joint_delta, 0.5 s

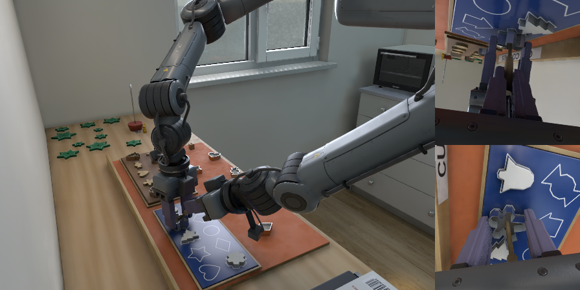R joints 67 18 -104 61 -61 -10 23, 516 -146 37, 0 0 -100, -93 -36 0, 44. L joints 60 18 -117 75 11 1 67, 497 -97 90, 32 -81 -49, 93 36 1, 11. Torso joints 769. Base. Camera 744 485 499, -44 -81 -39, -88 48 -3

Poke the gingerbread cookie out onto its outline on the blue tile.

R501501501502499500501490 L513528500541495489496489 B500500500
